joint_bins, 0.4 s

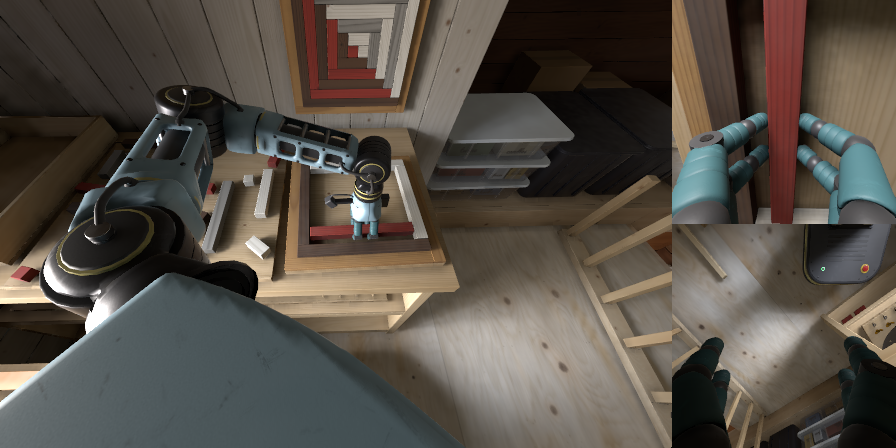R joints 117 98 -98 135 101 -106 -51, 309 -351 209, 0 0 -100, 0 100 0, 112, tips 19 -66 131, 19 66 131, -19 66 131, -19 -66 131. L joints 84 55 -100 114 -99 78 102, 420 202 40, -1 0 -100, 75 66 0, 26, tips 18 20 131, 19 -21 131, -19 -22 131, -19 20 131. Torso joints 602. Base. Head 38 55. Camera 109 43 551, 45 35 -82, 61 -79 0

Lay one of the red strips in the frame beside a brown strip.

128 128 128 128 128 128 128 255 128 128 128 128 128 128 128 128 128 128 128 128 119 128 141 93 185 132 82 70 128 132 128 128 124 129 128 124 128 128 132 129 128 128 128 128 128 128
